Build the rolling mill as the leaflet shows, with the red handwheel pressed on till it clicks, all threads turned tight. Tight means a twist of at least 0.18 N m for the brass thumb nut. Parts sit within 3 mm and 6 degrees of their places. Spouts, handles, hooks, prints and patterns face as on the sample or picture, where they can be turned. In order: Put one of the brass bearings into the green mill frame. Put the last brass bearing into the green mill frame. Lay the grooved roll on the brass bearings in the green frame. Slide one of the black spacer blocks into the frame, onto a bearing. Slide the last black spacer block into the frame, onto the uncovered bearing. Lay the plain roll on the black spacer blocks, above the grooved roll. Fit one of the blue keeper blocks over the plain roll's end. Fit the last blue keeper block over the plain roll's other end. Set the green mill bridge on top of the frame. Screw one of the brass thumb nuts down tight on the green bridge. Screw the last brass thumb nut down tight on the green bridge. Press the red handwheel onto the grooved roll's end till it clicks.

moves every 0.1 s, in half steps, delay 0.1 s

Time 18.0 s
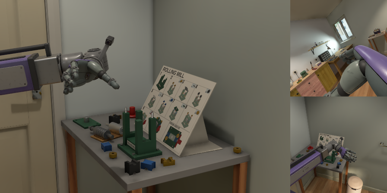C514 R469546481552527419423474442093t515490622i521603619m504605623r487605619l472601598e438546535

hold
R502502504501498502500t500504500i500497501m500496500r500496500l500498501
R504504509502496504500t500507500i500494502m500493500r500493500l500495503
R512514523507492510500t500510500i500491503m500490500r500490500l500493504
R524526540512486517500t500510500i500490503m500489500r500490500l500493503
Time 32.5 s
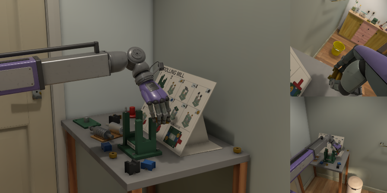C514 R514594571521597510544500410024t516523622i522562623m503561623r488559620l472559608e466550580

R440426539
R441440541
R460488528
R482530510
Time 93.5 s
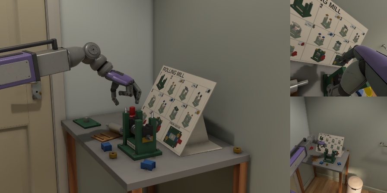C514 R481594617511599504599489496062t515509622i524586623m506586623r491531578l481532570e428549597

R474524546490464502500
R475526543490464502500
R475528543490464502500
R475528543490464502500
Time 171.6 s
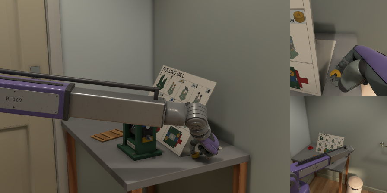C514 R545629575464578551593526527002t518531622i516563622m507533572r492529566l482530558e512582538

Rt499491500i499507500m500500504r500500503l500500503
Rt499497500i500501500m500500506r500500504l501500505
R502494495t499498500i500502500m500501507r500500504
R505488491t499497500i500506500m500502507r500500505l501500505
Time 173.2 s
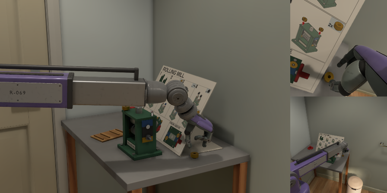C514 R544622574492599511596505527020t515520622i515574623m506536587r491531578l482532570e497569554

R495516504487498490500
R498514501
R499508498
hold
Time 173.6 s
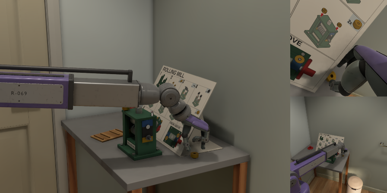C514 R543625575500600500596500528020t515520622i515574623m506536587r491531578l482532570e493573559

hold
R497498499
R497500499t500502500i500498500
R495510498t500505500i500495500
R493522499t500505500
R493524499t500505500i500495500
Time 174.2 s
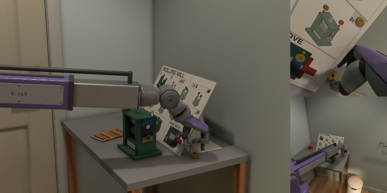C514 R543626575500600500596500528017t515522622i515572623m506536587r491531578l482532570e492574559

R496518500t500504500i500495500
R497508499t500504500i501495500
R499502498t500502500i500498500
Rt501506498i501494499m500500499r500500499
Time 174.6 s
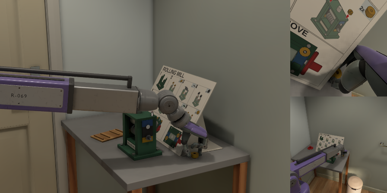C514 R542631575500600500596500528009t515527622i515567623m506536587r491531578l482532570e492577559

Rt501512496i501488498m501499496r500499496l501499497
Rt502517494i503483496m501498496l502499496
Rm501498496r500499496
Rt502517495i503482496m500498496r500499496l502500496
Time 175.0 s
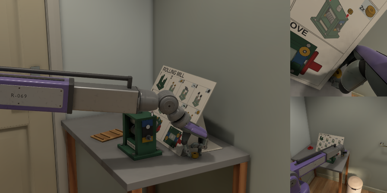C514 R542631575500600500596500528006t515529622i515566623m507535583r492530575l482531567e492577559

Rm500498496r500499496l501499496
Rm500499496r500499496l501499496
R497490499m500499496r500499496l501499496
R498478496i501485496m500499496r500499496
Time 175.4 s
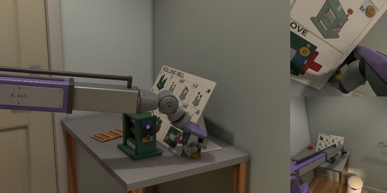C514 R542631575500600500596500528005t515528622i516564623m507533579r492529571l483530562e492577559

R499452492500494500500m500499496r500499496l500500498
R496426485500486500500m500499496r500499496l500501498
R475410482500476500500
R452404486500466500500t503518494m500500497r500500497l500501499
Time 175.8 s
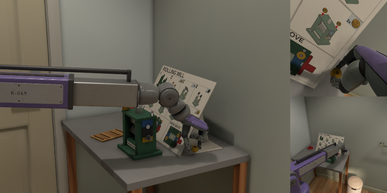C514 R542622574500600500595500533005t515528622i515565623m507532574r492528567l483530558e492570557

R435406500500462500500
R427412512500462500500
R420416521500460500500m500501498r500501498
R418422527501460502500
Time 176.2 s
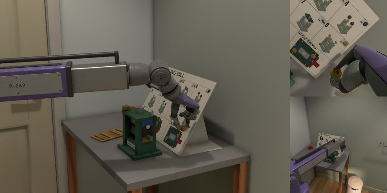C514 R530602573501600499583500556005t516528622i515565623m507532571r492528565l483531557e483553552

R416426532501460502500
R418436533501462502500
R429466528501466502500
R446498521501472502500
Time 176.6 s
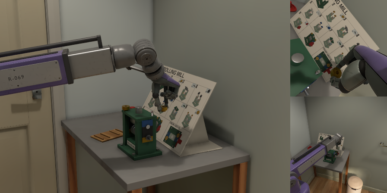C514 R512587580501600499564500577005t516528622i515565623m507532570r492529564l483531557e472541553

R468514512501484502500
R489518505501494502500
hold
R499502498
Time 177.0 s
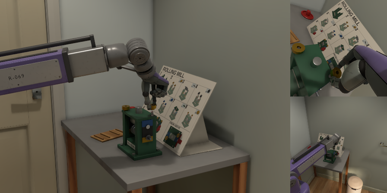C514 R505588583501600500553500585005t516528622i515565623m507532570r492529564l483531557e469542553

hold
hold
R499500498
R499504498
R497508499
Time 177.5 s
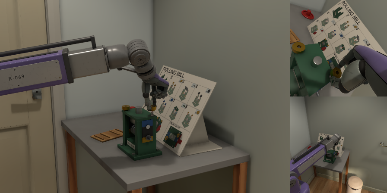C514 R505589583500600500553500585005t516528622i515565623m507532570r492529564l483531557e469542553

R498510501
R498510501
R499508498
R499508498
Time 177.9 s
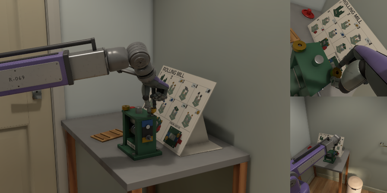C514 R505591583500600500553500585005t516528622i515565623m507532570r492529564l483531557e469544554

R499510498
R497508499
R499498498
R500496500
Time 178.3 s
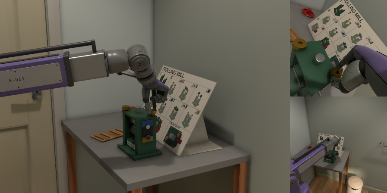C514 R505593583500600500553500585005t515529622i515565623m507533570r492529564l483531557e469546553

hold
hold
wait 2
R498500501500546500500
R498498501500586500500
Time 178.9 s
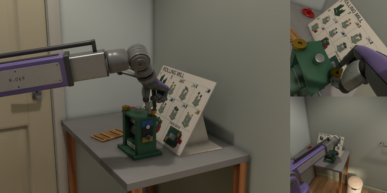C514 R505593583500600500553500585005t516528622i515565623m507533570r492529564l483531557e469546553

R497498499501566497500
R498498501501526497500
hold
hold
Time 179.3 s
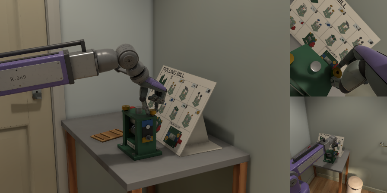C514 R505593583500600500583500557005t514529622i515565623m507533570r492529564l483531557e460546559

R493498494t502513496i502487497
R488498488t501505499i501496499
R490498476t500499500i500499500r500500501
R493498464t500496501i500497500r500500501
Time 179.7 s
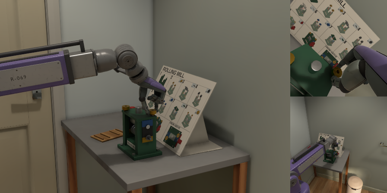C514 R504593582500600500583500556004t514531621i515569623m507533570r492529564l483531557e459546558

R490500461i500494500r500500499
R481500467t500497500i501492499r500500499
R472500481501500502500t500496500i501494500
R467500495t500492500i501499500m500500504r500500503l500500503
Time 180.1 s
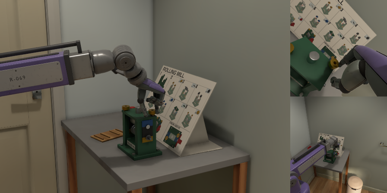C514 R503593576501600500583499556010t514528622i514574623m507532570r492529565l483531557e457546553

R469500509i501503499m500501507r499501506l500500505
R471500523i501504499m499502512l500500509
R481500532t501499500i501508499l500500505
R492500532i501510499m500502506r500501503l500500505
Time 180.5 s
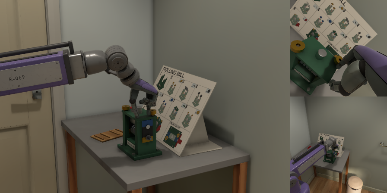C514 R497593576500600501583500556015t514520622i515568623m507533577r492529570l483531562e451546553

R506498528i500511500m500501503r500501503l500500505
R516498522i499511501m500501503r500501503
R524498511i499509501m500501504r500501503
R528500499i499506501m500501503r500501503l500501502
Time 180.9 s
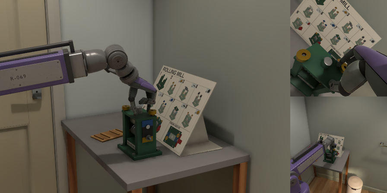C514 R497593583500600500583500556020t515520622i516576622m506535584r492531575l482531568e452546558

R527500486i499498500
R522498475i499493500l500501502
R513498468
R501500467i500495500l500501501
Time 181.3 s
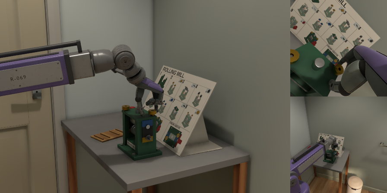C514 R503593581500600501583500556022t515520622i515579623m506536587r492532578l482532570e457546557

R490500472i500494500
R481498480
R472498490i501492500
R467500503i502491500
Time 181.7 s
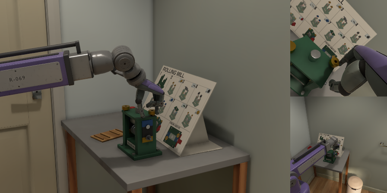C514 R502593575500600501583500556022t515520622i514579623m506536587r492532579l482532570e456546552

R467500521i502491500
R473500533i502495500
R487500536
R498500531i500504501
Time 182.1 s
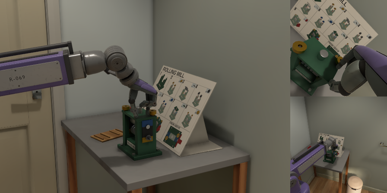C514 R496593577500600500583500556016t515520622i516567622m506536587r492532579l482532570e451547554

R512498523i500506501
R520498515i500506500
R527498502i499504500
R528500490i499505500
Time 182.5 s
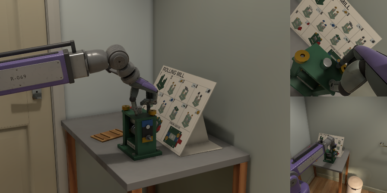C514 R498593583500600500583500556017t515521622i516570623m506536587r492532579l482532570e453546558

R525500478i498505499
R519500468i498501499
R506500465
R494498466
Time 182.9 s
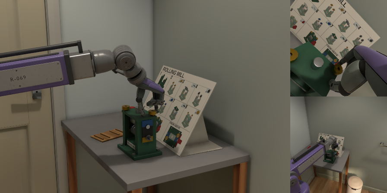C514 R503593580500600500583500556022t515521622i515579623m506536587r492532579l482532570e458546556

R481498476i500496499
R475498487i500495500
R470500500i501493500
R469500513
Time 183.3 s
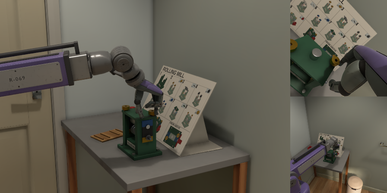C514 R501593575500600500583500556022t515520622i514580622m506536587r492532579l482532570e455547552

R471498528i502493500
R478500540
R496500537i500504501
R508500529i500505501
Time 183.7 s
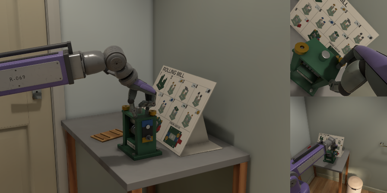C514 R496593579500600500583500556017t515520622i516568622m506536587r492532579l482532570e450547555

R519498520i500507501
R528498510i499506501
R537500499i499505500
R541500493
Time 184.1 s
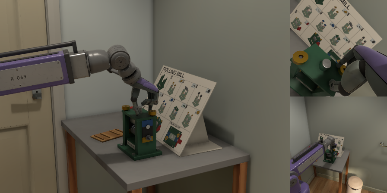C514 R499594584500600500583500556019t515521622i516572623m506536587r492532579l482532570e454547559

R528498494
R510498498i500500499
Ri500499500
Ri500499500
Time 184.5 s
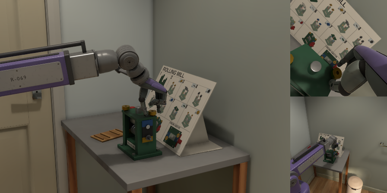C514 R505594583500600500583500556020t515521622i515576623m506536587r492532579l482532570e460547558

hold
R498498496
R498496496499492498500
R499496498500454500500
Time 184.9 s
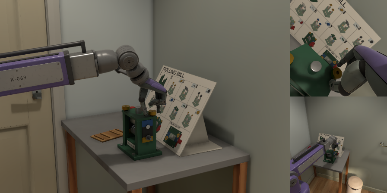C514 R505594583500600500583500556020t515520622i515575623m506536587r492532579l482532570e460547558

R499498498500420500500
R501498497500438500500
R501498497502474499500
hold
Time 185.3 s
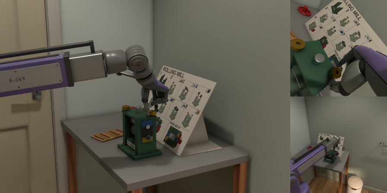C514 R505593582500600500555500584020t515520622i515575623m506536587r492532579l482532570e468546553

hold
R497500499t500502500i500494500
R497502499t500505500i500490500
Rt500505500i500491499
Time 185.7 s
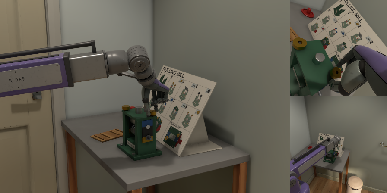C514 R505593582501600500553499585019t515521622i515573623m506536587r492532579l482532570e468546553

R500500500t500505500i501493499
Rt500504500i500499500
Rt500505500i500502500
Rt501512496i502489498m500500498r500499498l501500499
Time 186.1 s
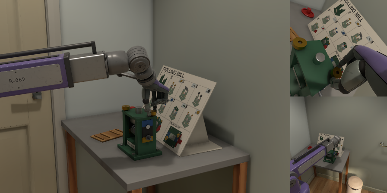C514 R505594583500600501553499585010t515526622i515567623m506536587r492532579l482532570e469547553

Rt502523491i504477494m500498496r500499496l501499496
Rt501516494i502483496m500498496l502499496
Rt502517494i502483496m500498496r500499496l502499496
Rm500498496r500499496l501499496
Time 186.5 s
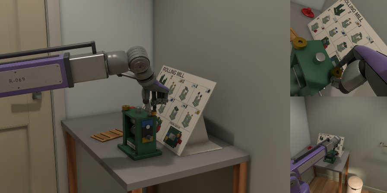C514 R505594583500600501553499585007t515528622i516566623m506535583r492531576l483532567e468547553

Ri502484496m500499496r500499496l501499496
Rm500499496r500499496l501499496
Rm500499496r500499496l501500496
R499498498498506501500m500499496r500499496
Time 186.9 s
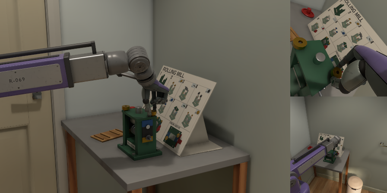C514 R505594583500600501553499585006t515528622i515565623m507533579r492530571l484530562e468547553

R499498498498540501500m500499496r500499496l500500498
R499498498500578500500m500499496r500499496l500500498
R497498499500596500500t503519494i503482496m500500496r500500496
R497498499500600500500t503522492i504478494l500501499
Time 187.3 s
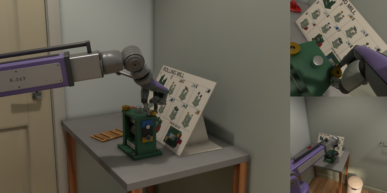C514 R505594583500600500575500567005t515528622i515565623m507532574r492528567l484530558e462547556

R499498498499600498500t504525490i504474492m500501498r500500497
R497498499499600498500t505528488i504470490m500500498
R497498499499600498500t506532485i505467487
R498498496497594499500t509534483i507464485r499501498
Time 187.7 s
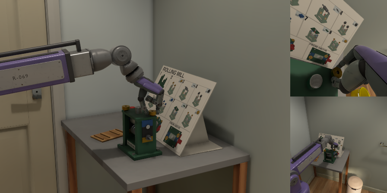C514 R505594583500600501600500500004t512529621i515565623m507533570r492528565l483531556e454547570

R498498496498560501500
R497498497498524501500t514534483
hold
Rt516535482
